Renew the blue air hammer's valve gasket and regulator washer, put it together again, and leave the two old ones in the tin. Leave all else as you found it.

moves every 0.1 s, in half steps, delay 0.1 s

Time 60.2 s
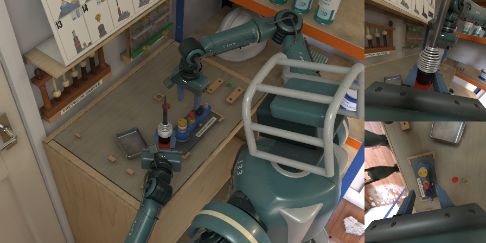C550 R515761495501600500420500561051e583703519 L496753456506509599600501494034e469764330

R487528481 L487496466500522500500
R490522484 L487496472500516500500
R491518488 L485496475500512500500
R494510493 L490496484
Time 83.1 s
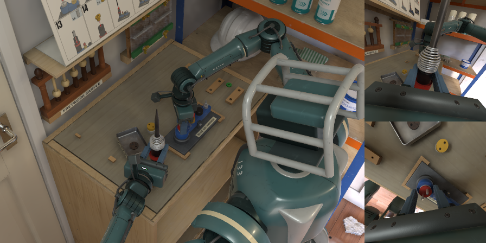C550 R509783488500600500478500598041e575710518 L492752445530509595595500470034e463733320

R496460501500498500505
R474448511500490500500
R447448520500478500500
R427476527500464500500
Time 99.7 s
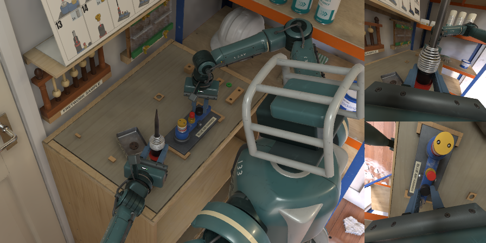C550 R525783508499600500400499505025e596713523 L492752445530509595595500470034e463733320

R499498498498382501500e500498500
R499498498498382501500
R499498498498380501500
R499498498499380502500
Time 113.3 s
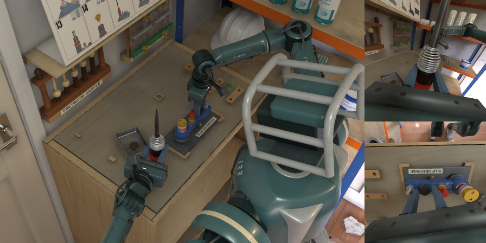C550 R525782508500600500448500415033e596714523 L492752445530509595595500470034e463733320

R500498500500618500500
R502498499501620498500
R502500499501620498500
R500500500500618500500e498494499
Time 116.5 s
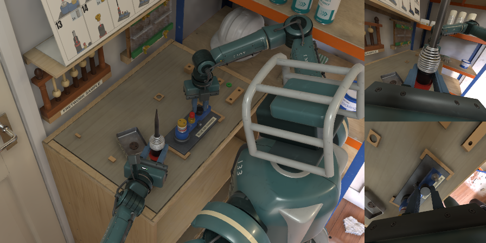C550 R525783508500600500594500533025e595708522 L492752445530509595595500470034e463733320

R502498499498382501500
R502498499498382501500e502504501
R501498498499382502500
R501498498499380502500
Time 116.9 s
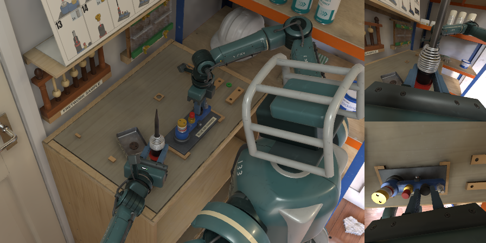C550 R525782508500600500547500588025e596710522 L492752445530509595595500470034e463733320

R501498498498380501500
R501498498498382501500e500502500
R501498498498382501500
R501498498498382501500
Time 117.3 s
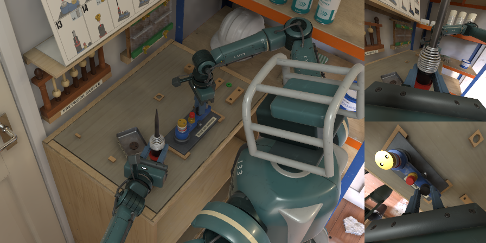C550 R525782508500600501455499589025e596711523 L492752445530509595595500470034e463733320

R501498498498380501500
R501498498498380501500e500502500
R501498498498382499500
R499498498498382499500
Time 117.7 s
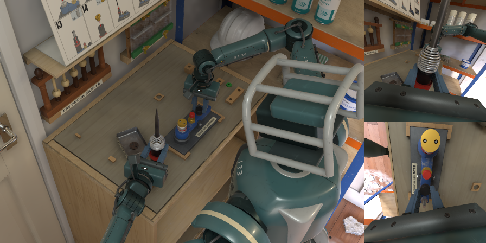C550 R525782508499600500403499525025e597713523 L492752445530509595595500470034e463733320

R499498498498382501500e498504501
R501498498498382501500
R501498498500380500500
R499498498498380501500e498502501
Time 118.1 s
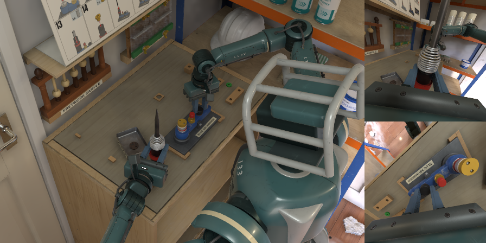C550 R525782508500600500417500445025e596713523 L492752445530509595595500470034e463733320

R499498498498382501500
R499498498499390502500
R501498498499428502500
R501498498498470501500
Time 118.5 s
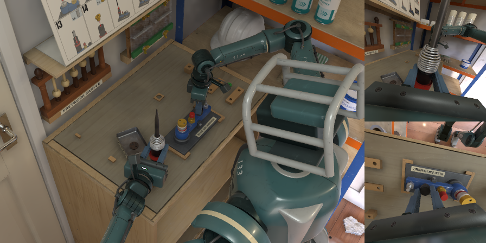C550 R525782508500600500485500401025e596714523 L492752445530509595595500470034e463733320

hold
hold
R499498498498524501510
R499498498500552500508e498492499
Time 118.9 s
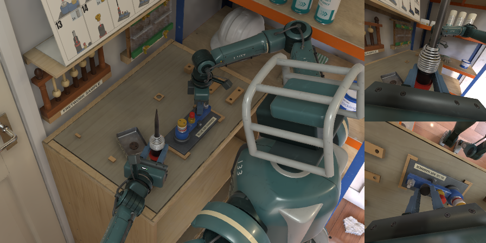C550 R525782508500600500498500400025e596715523 L492752445530509595595500470034e463733320

R499498498500582500500
R502500499500602500500
R502502501500612500500
R502500501500616500500e499492498
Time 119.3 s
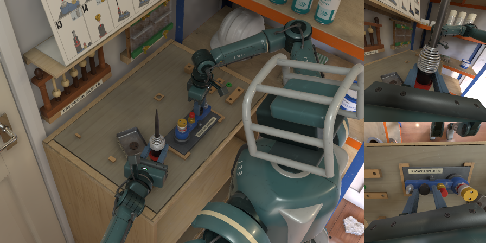C550 R525782507500600500448500414033e596714523 L492752445530509595595500470034e463733320

R500498500500616500500
R499498498500616500500
R500500500501616498500
R502500501501616498500e498492499
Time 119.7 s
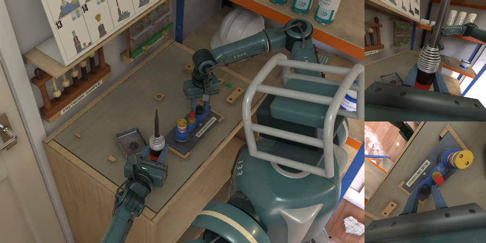C550 R525782507499600500402499480033e597713523 L492752445530509595595500470034e463733320

R500500500502616499500
R499500498500616500500
R502500499500616500500
R502498501502616499500e499490498
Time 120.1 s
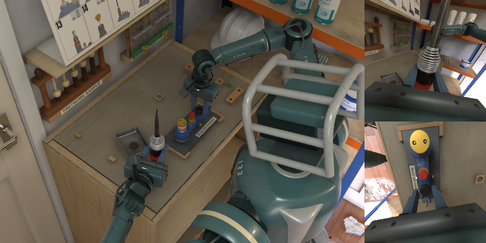C550 R525782508500600500414500550033e596712523 L492752445530509595595500470034e463733320

R500498500502616499500
R500498500502616499500
R500500500500616500500e499492498
R502500499500616500500
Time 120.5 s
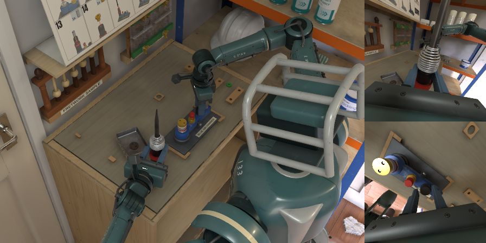C550 R525782508500600500479500598033e596711523 L492752445530509595595500470034e463733320

R500500500502616499500
R502500499501616498500
R500500500501616498500e498492499
R502500499500606500485
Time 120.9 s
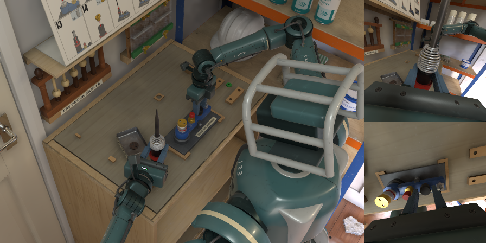C550 R525782508500600500566500575033e596709522 L492752445530509595595500470034e463733320

R500500500500548500500
R500498500500480500500
R500498500500426500500e500500500
R500498500501398502500
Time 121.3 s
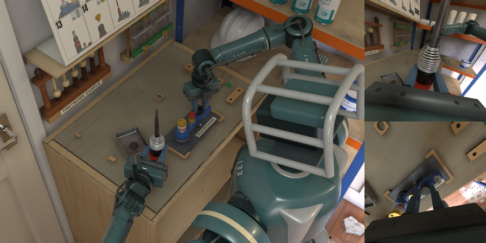C550 R525782508500600500588500547025e595709522 L492752445530509595595500470034e463733320

R500498500501386502492
R500498500498384501500e502504501
R500498500498384501500
R500498500499384502500
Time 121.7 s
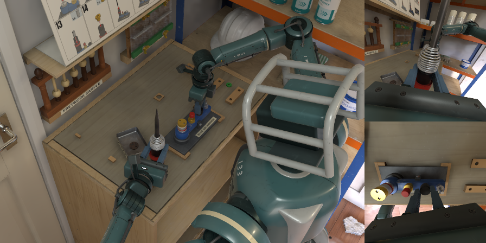C550 R525782508500600501531499595025e596710522 L492752445530509595595500470034e463733320

R499498498499384502500e502506501
R499498498498384501500
R499498498498382501500
R499498498498382501500e502504501
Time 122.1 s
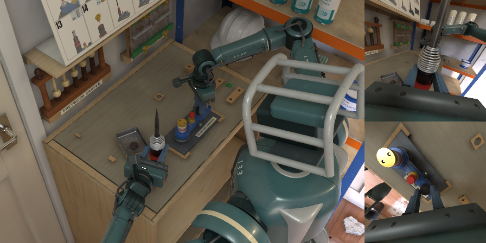C550 R525782508500600501460499592025e596711523 L492752445530509595595500470034e463733320

R499498498498384501500
R499498498498384501500
R501498498498384499500e500502500
R501498498498384499500
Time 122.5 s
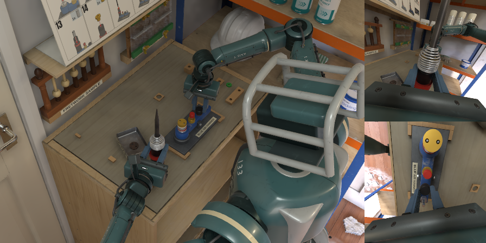C550 R525782508500600501402499522025e597713523 L492752445530509595595500470034e463733320

R501498498498384501500
R501500498498384501500
R501500498498384501500e498504501
R501500498498384501500
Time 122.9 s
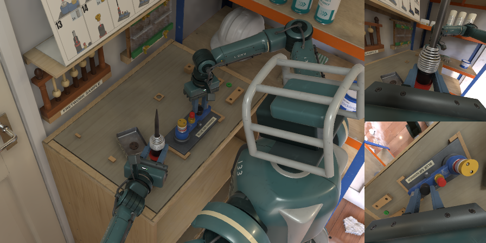C550 R525782508499600500418500443025e597714523 L492752445530509595595500470034e463733320

R501500498500384500500
R501500498500392500500e500500500
R501500498500430500500
R501500498499472498500
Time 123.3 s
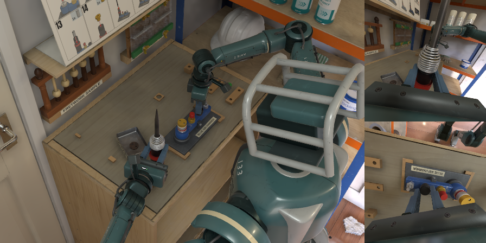C550 R525782508500600500485500401025e597714523 L492752445530509595595500470034e463733320

hold
hold
R502498499498500501500
R502496499
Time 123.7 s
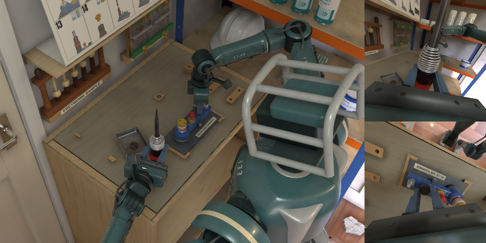C550 R525782508500600501498501400025e596714523 L492752445530509595595500470034e463733320

R502492499
R501488498
R501486498
R500488500
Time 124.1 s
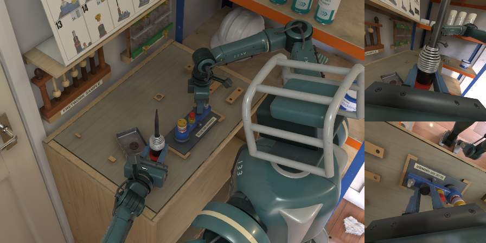C550 R525781508500600500498500400025e597714523 L492752445530509595595500470034e463733320

R501488502
R500488500
R500490500
R500494500
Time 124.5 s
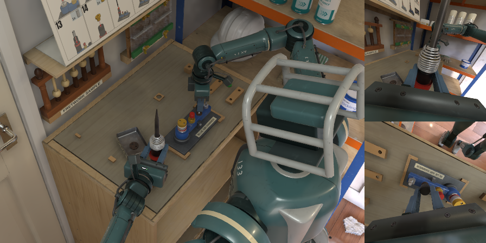C550 R525778508500600500498500400025e597713523 L492752445530509595595500470034e463733320

hold
hold
hold
R496476501500502500500
R488456509500508500500
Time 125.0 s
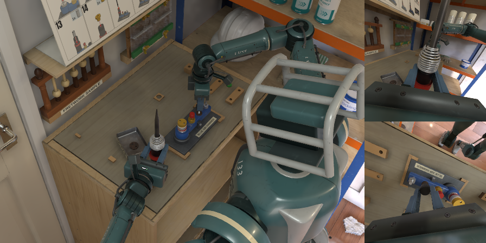C550 R525777508500600500498500400025e597713523 L492752445530509595595500470034e463733320

R459464531502526499500
R429494554502544499500
R424542557500554500500e426510492
R434580550501554502500e432526493
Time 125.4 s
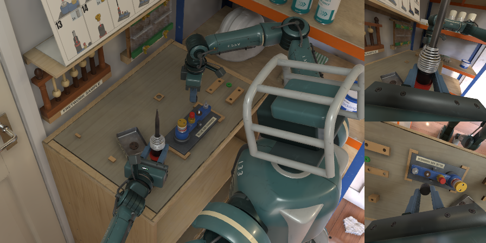C550 R517772514501600500481500402025e590711522 L492752445530509595595500470034e463733320

R450592540502550501500
R461584531502544501500
R473572522502532501500
R483560513501520502500
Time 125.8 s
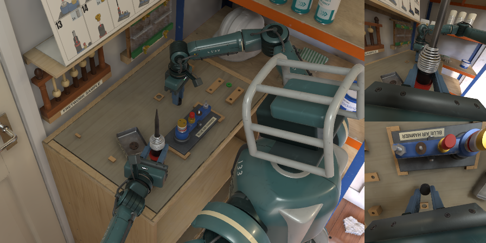C550 R505788522500600500448500415025e578717520 L492752445530509595595500470034e463733320

R493544506500510500500
R499530502
R500514500
hold
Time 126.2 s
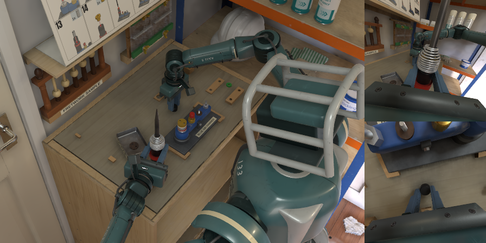C550 R503798524500600500440500420025e574722520 L492752445530509595595500470034e463733320

hold
R500500500
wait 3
R500500500500500500514
hold
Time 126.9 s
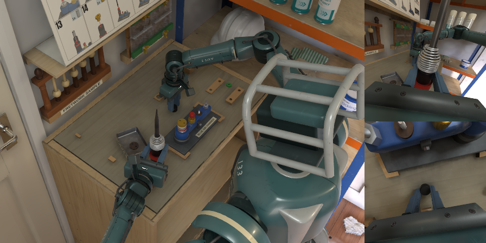C550 R503798524500600500440500420025e574722520 L492752445530509595595500470034e463733320

hold
hold
R502498499
R504484499
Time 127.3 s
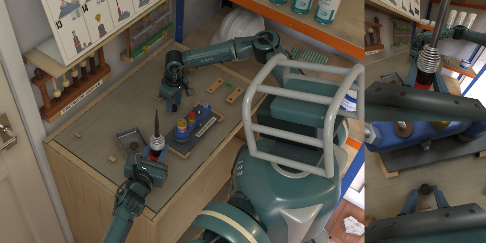C550 R503798524501600500440500420039e574722520 L492752445530509595595500470034e463733320

R505464497501500502490
R517442487
R533426475500500500500
R549416465
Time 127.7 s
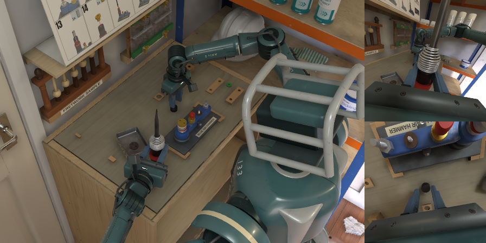C550 R505790523500600500440500420029e577719520 L492752445530509595595500470034e463733320

R557414456
R567436449
R575466445e567480505
R563508455
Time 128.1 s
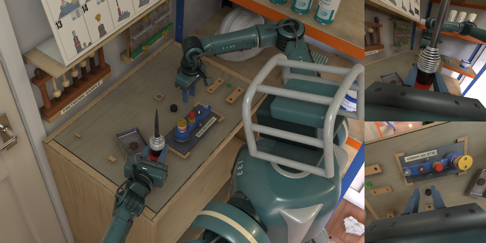C550 R516775515499600500440500420029e590712522 L492752445530509595595500470034e463733320

R542540471
R521556484 L500498500
R509552494
R501540498
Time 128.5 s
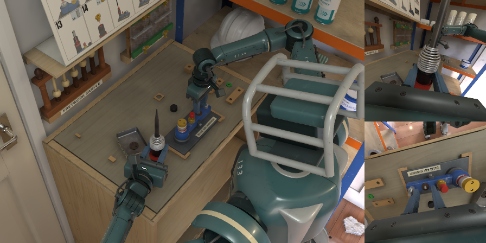C550 R525782508500600500440500420029e597713523 L492752445530509595595500470034e463733320

R500528500
R500514500
hold
hold
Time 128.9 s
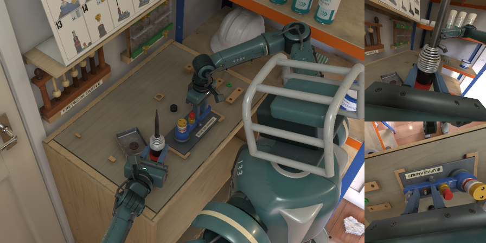C550 R525787508500600500440500420029e596716523 L492752445530509595595500470034e463733320

hold
R500504500
R500506500
R500500500
L500498500
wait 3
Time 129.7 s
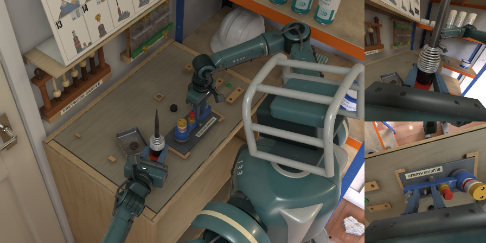C550 R525787508500600500440500420029e596716523 L492753445530509595595500470034e463733320

hold
hold
R500500500500500500484
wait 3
R502496499
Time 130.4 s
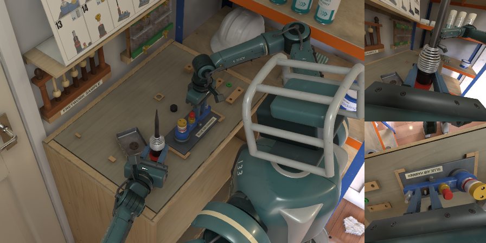C550 R525787508500600500440500420021e596716523 L492753445530509595595500470034e463733320

R502476499500500500491
R496452499500502500500
R477434490500518500500
R449432480500538500500
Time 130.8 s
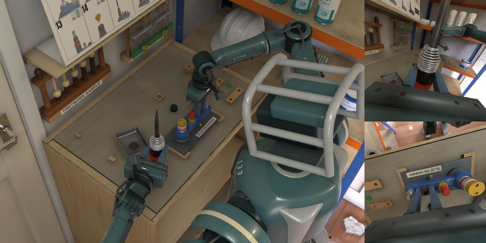C550 R525784508500600500440500420021e597714523 L492753445530509595595500470034e463733320

R419450465500560500500
R395476455502576499500e390472473
R386508451501586498500e379484463
R387530453500588500500e381502456
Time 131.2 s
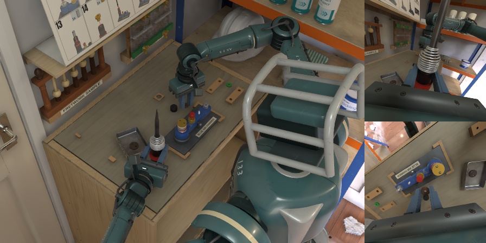C550 R510772501500600500414500450021e581709520 L492752445530509595595500470034e463733320

R391546454501586502500e390518452
R396550457502582501500e397522444
R405548461502576501500e409528443
R415546466501568502500
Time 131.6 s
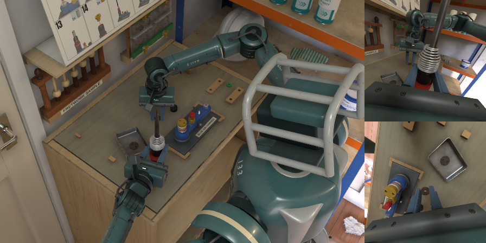C550 R487780492501600500400501509021e557711509 L492753445530509595595500470034e463733320

R431540472501556502500
R444534477501546502500
R459524484501536502500
R470518489501526502500
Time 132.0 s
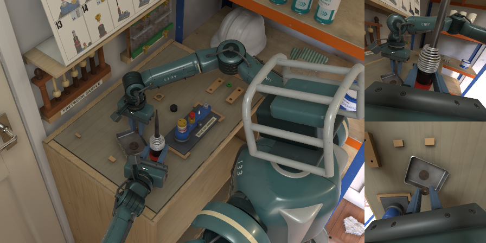C550 R471788485501600499413501549021e543717498 L492753445530509595595500470034e463733320

R484510496
hold
hold
hold
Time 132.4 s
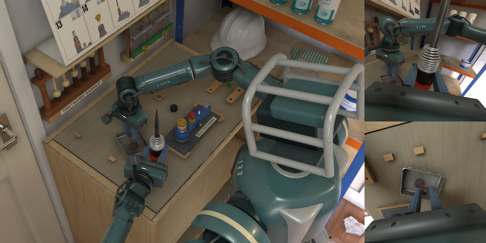C550 R467791484500600500419500559021e539720495 L492753445530509595595500470034e463733320

hold
R499514498
R498526499502502499500
R498534499
R500530500
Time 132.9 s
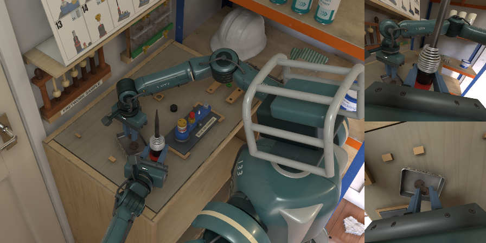C550 R467793484500600500419500559021e539721494 L492752445530509595595500470034e463733320

R500524500
R502516499498500501510
R502508499
R500502500
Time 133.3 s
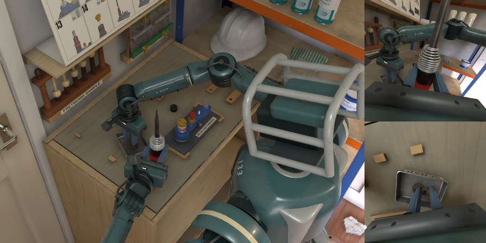C550 R467799484500600500419500559026e538724494 L492753445530509595595500470034e463733320

hold
hold
hold
R502478501
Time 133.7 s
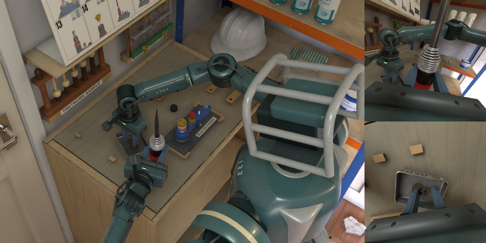C550 R467799484500600500419500559031e538724494 L492753445530509595595500470034e463733320

R509456504
R530442513
R556440523
R577436534
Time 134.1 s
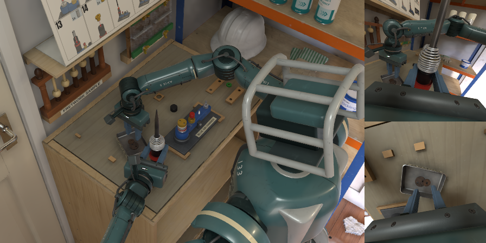C550 R471790486500600500419500559031e541720497 L492753444530509595595500470034e463733320

R589436539
R591442540e586450554
R589448539
R584456536
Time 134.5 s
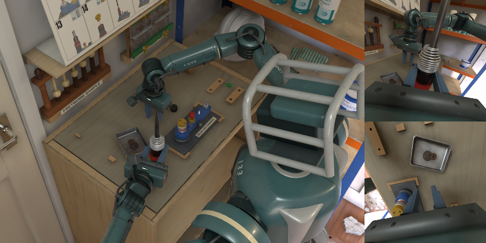C550 R486779492499600500419499559031e558709509 L492753445530509595595500470034e463733320

R575464532
R563470527
R551474522
R539480517
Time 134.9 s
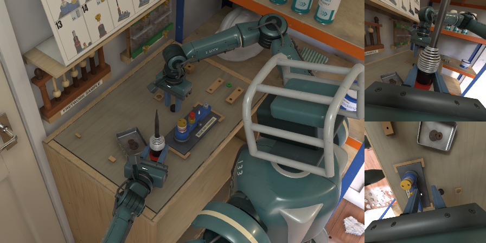C550 R503770500499600500419500559031e574704516 L492753445530509595595500470034e463733320

R528486511
R514494507
hold
hold
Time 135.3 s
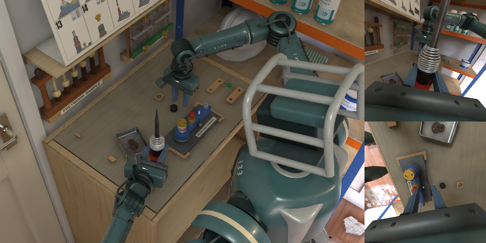C550 R508768502500600500419500559031e580703518 L492753445530509595595500470034e463733320

hold
B501502499
B503509498
B505517496
B507523495
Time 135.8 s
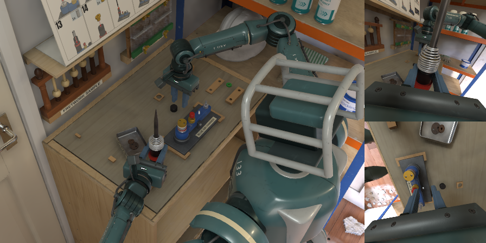C550 R507768501500600500420500559031e579703517 L491752444530509595595501470034e461733320

B507522495
B505515496
hold
hold
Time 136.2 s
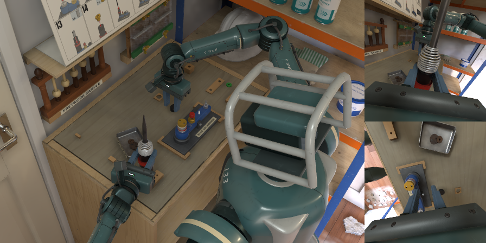C550 R501768497500600500420500560031e574703512 L484753440531509595595500469034e453733316

hold
hold
hold
hold
